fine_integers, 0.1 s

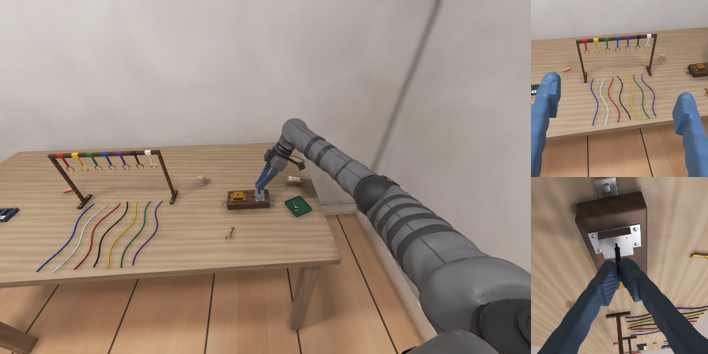R 707 -232 892, 12 46 -88, -96 28 2, 2. L 388 514 1295, 84 -39 -38, -47 -87 -15, 124. Camera 100 -30 1439, 73 -27 -62, -35 -94 0
70700,-23151,89177,-16333,21766,4347,205,38819,51412,129541,23765,-7335,16578,12400

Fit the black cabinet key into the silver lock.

70628,-23009,88887,-16437,21835,4062,5,38860,51396,129533,23764,-7338,16573,12400
